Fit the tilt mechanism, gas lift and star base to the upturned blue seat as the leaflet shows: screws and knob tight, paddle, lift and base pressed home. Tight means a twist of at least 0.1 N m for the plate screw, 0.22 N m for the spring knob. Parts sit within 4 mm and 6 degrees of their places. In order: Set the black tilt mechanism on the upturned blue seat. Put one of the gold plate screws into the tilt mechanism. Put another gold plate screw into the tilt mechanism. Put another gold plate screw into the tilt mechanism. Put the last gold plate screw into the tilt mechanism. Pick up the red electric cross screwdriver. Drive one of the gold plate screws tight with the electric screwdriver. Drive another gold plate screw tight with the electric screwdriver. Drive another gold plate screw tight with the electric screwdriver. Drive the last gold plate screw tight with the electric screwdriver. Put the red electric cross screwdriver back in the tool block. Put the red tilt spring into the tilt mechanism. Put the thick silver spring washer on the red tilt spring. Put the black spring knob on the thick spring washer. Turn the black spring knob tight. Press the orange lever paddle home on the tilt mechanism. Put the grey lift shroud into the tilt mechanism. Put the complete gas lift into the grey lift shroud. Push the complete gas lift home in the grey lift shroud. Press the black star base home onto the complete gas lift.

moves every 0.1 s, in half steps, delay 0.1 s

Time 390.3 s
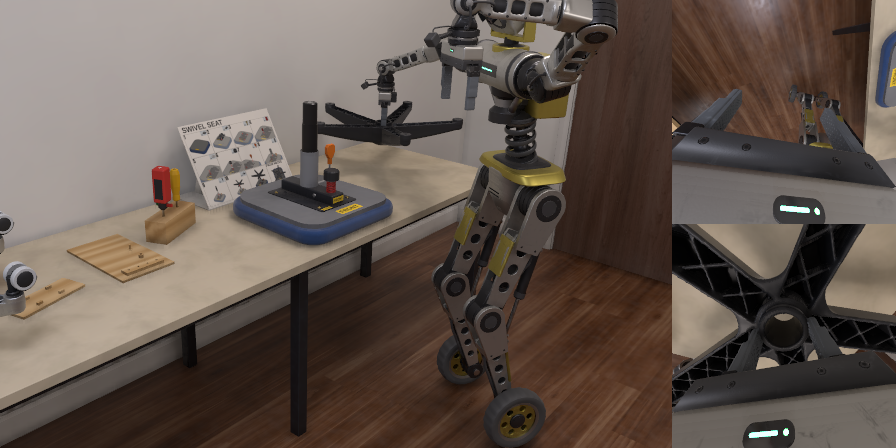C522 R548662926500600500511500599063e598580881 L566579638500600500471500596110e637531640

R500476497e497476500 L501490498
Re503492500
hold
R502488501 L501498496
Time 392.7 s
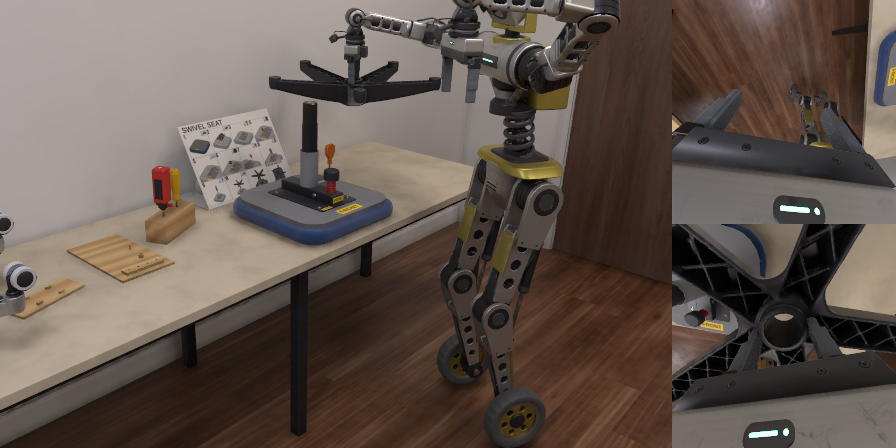C522 R512610866501600501528499596063e579571877 L565577638500600500471500596110e637529640

R455428424500504503500
R453432422500504503500
R453442420500502503500e429478460
R452450418500502503500e433472455
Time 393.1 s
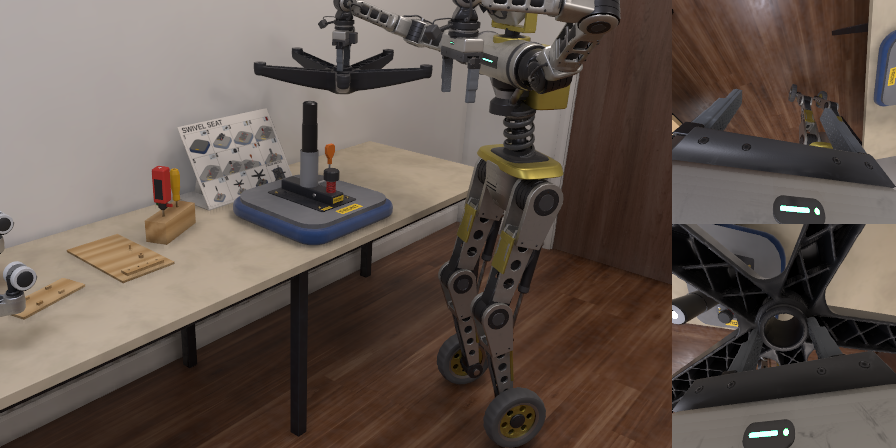C522 R502597849501600500533500595063e563568869 L565577638500600500471500596110e637529640

R452460416500504503500
R450470411499504502500
R447480409499504502500e441472440
R447488409500504503500e442472436
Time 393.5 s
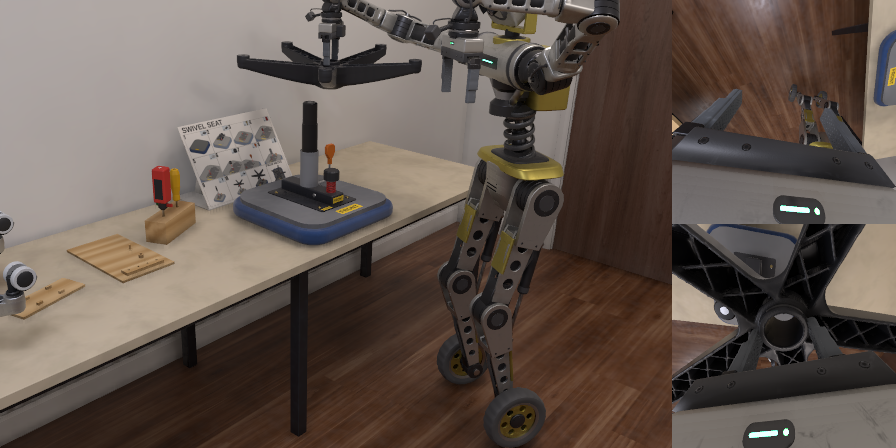C522 R491592830501600500536500593063e549563857 L565577638500600500471500596110e637529640

R447492409500504503500e443480429
R448496410500504503500e448482423
R460504431e463490439
R476510458500502503500
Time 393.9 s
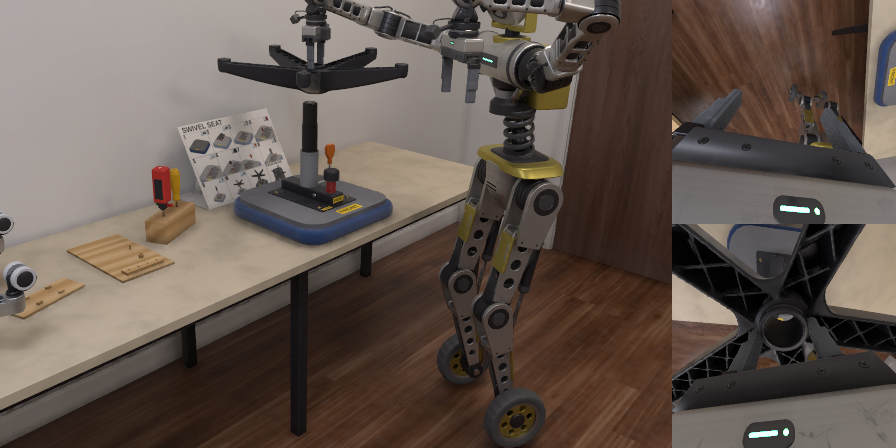C522 R479593810501600500540500592063e539561842 L565577638500600500471500596110e637529640

R492506485
R500496500
R502488501
hold
